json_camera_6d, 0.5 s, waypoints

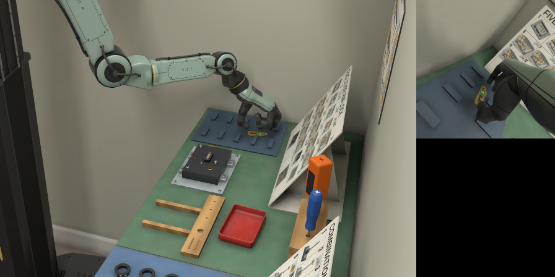R 162 -34 1752, -2 85 52, 100 4 -2, 36, tips 20 18 136, 20 94 137, 8 52 89, -13 48 80. Base. Camera 899, 4 -86 -52
{"arm": {"position": [0.162, -0.034, 1.752], "rotation": [0.039, -0.520, 0.853, 0.999, 0.038, -0.022], "gripper": 0.036, "thumb": [0.020, 0.018, 0.136], "index": [0.020, 0.094, 0.137], "middle": [0.008, 0.052, 0.089], "ring": [-0.013, 0.048, 0.080]}, "base": [0.000, 0.000, 0.000]}

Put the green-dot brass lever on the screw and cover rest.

{"arm": {"position": [0.162, -0.014, 1.761], "rotation": [0.046, -0.498, 0.866, 0.999, 0.038, -0.031], "gripper": 0.036, "thumb": [0.020, 0.018, 0.137], "index": [0.020, 0.094, 0.137], "middle": [0.008, 0.052, 0.089], "ring": [-0.013, 0.048, 0.079]}, "base": [0.000, 0.000, 0.000]}
